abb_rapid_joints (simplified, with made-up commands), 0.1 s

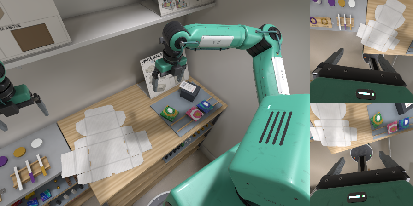R joints 119 30 -91 105 -63 96 -104, 494 -79 1317, 0 0 -100, 0 -100 0, 110. L joints 133 58 -120 90 112 -98 28, 583 429 1303, 0 0 -100, 0 -100 0, 110. Torso joints 748. Base. Camera 113 260 1799, 51 -38 -77, -52 -85 8
T_ROB_R: MoveAbsJ [118.5,30.4,-91.0,105.1,-62.8,96.4,-103.9], v10, fine, tool0;
T_ROB_R: g_MoveTo 110.0;
T_ROB_L: MoveAbsJ [133.3,57.5,-120.3,89.7,111.8,-97.5,27.7], v10, fine, tool0;
T_ROB_L: g_MoveTo 110.0;
Set_torso [748.5];
Set_base [0.0,0.0,0.0];

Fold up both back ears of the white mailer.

T_ROB_R: MoveAbsJ [118.5,31.1,-91.0,105.5,-62.8,96.3,-104.1], v400, fine, tool0;
T_ROB_L: MoveAbsJ [133.4,57.1,-120.2,90.0,111.9,-97.6,28.3], v400, fine, tool0;
Set_base [12.3,34.5,3.0];
